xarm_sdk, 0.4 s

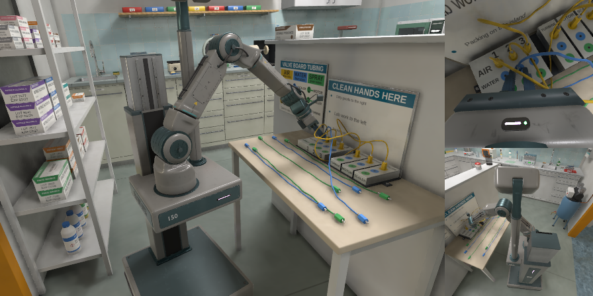R 179 637 791, 38 49 -78, 79 -61 0, 16. Base. Camera 884 -295 1193, -79 48 -37, 53 84 -5
arm.set_servo_cartesian([178.9, 636.8, 790.5, 179.7, -38.4, 52.5])
arm.set_gripper_position(122)
base.move(0.0, 0.0, 0.0)

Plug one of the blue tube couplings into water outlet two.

arm.set_servo_cartesian([187.2, 647.1, 785.7, 179.7, -40.1, 53.9])
arm.set_gripper_position(0)
base.move(0.0, 0.1, 0.0)
